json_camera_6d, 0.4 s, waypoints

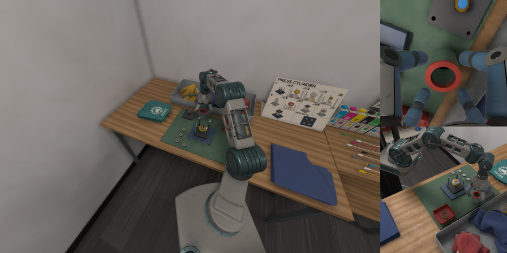R 96 -121 947, 0 65 76, 71 -53 46, 72, tips 0 -45 157, 45 0 157, 0 46 157, -46 0 157. Base. Camera 733, 0 -65 -76
{"arm": {"position": [0.096, -0.121, 0.947], "rotation": [-0.702, -0.540, 0.464, 0.712, -0.534, 0.455], "gripper": 0.072, "thumb": [0.000, -0.045, 0.157], "index": [0.045, 0.000, 0.157], "middle": [0.000, 0.046, 0.157], "ring": [-0.046, 0.000, 0.157]}, "base": [0.000, 0.000, 0.000]}

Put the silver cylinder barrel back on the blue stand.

{"arm": {"position": [0.095, -0.097, 0.975], "rotation": [-0.702, -0.543, 0.460, 0.712, -0.536, 0.454], "gripper": 0.072, "thumb": [0.000, -0.045, 0.157], "index": [0.045, 0.000, 0.157], "middle": [0.000, 0.046, 0.157], "ring": [-0.045, 0.000, 0.157]}, "base": [0.000, 0.000, 0.000]}
